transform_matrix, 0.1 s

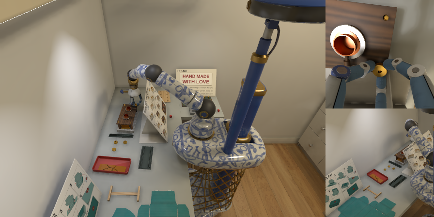R 495 -354 99, 0 1 -100, -46 -89 -1, 19, tips 0 -17 146, 17 6 146, -14 12 146. Base. Camera 308 827 993, -2 -78 -62, -100 1 1
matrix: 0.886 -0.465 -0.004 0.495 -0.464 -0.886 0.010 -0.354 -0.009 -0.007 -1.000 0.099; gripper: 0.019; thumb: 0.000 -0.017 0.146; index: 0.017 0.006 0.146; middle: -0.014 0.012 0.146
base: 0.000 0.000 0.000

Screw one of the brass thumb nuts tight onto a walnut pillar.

matrix: 0.700 -0.714 -0.005 0.495 -0.714 -0.700 0.008 -0.355 -0.009 -0.002 -1.000 0.099; gripper: 0.005; thumb: 0.000 -0.011 0.143; index: 0.007 0.008 0.143; middle: -0.009 0.002 0.142
base: 0.000 0.000 -0.001
